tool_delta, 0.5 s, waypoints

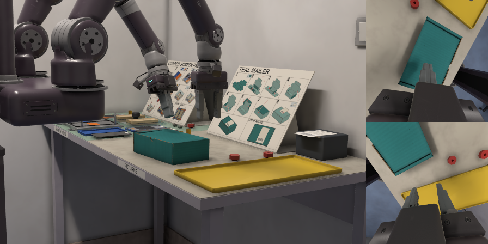R 77 201 1453, 1 100 2, 93 -2 36, 44. L -42 223 1612, 25 90 -36, -63 -13 -76, 0. Base. Camera 352, 0 15 99, 100 -1 0

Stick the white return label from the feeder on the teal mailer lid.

R481628494463503475490 L473510482502497518500 B500500500
